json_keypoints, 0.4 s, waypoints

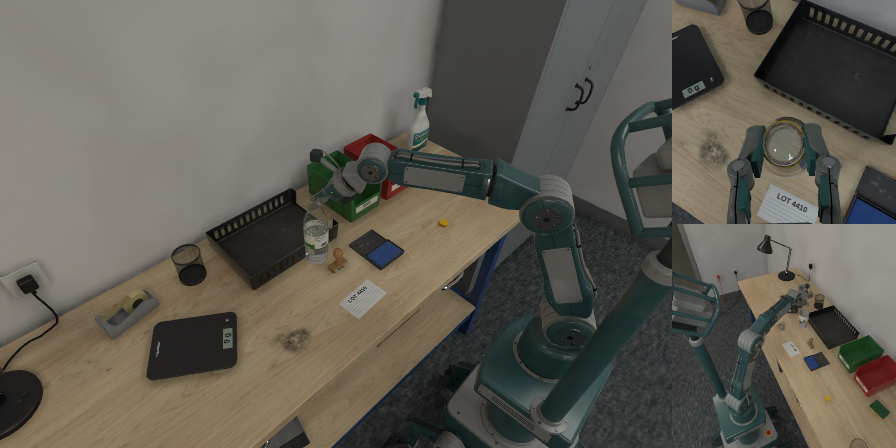R 604 298 325, 62 33 -71, 46 -89 0, 26. Base. Camera 7 845 996, 51 -53 -68, -72 -69 0
{"arm": {"points": [529.1, 258.9, 410.1, 593.3, 318.4, 324.9, 614.5, 277.8, 324.8]}, "base": [0.0, 0.0, 0.000]}

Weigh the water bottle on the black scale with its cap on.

{"arm": {"points": [528.8, 261.8, 410.3, 598.8, 310.0, 324.9, 608.6, 291.3, 324.9]}, "base": [10.9, 74.8, -0.010]}
